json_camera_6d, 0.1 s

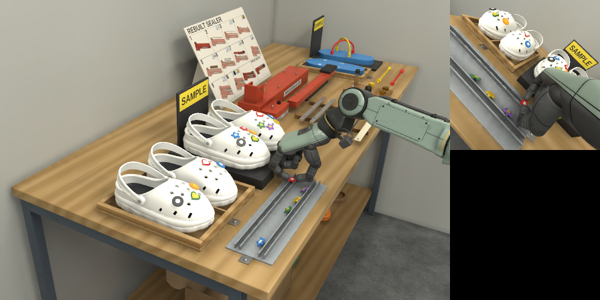R 172 78 1246, -6 87 48, -96 -18 20, 5, tips 22 38 129, 24 70 131, 8 52 81, -14 50 72. Base. Camera 644, 2 -88 -47
{"arm": {"position": [0.172, 0.078, 1.246], "rotation": [-0.260, 0.455, -0.852, -0.963, -0.180, 0.198], "gripper": 0.005, "thumb": [0.022, 0.038, 0.129], "index": [0.024, 0.070, 0.131], "middle": [0.008, 0.052, 0.081], "ring": [-0.014, 0.050, 0.072]}, "base": [0.000, 0.000, 0.000]}

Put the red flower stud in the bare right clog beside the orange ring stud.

{"arm": {"position": [0.172, 0.076, 1.245], "rotation": [-0.260, 0.455, -0.852, -0.963, -0.181, 0.198], "gripper": 0.001, "thumb": [0.022, 0.040, 0.127], "index": [0.024, 0.068, 0.130], "middle": [0.008, 0.053, 0.080], "ring": [-0.014, 0.049, 0.072]}, "base": [0.000, 0.000, 0.000]}
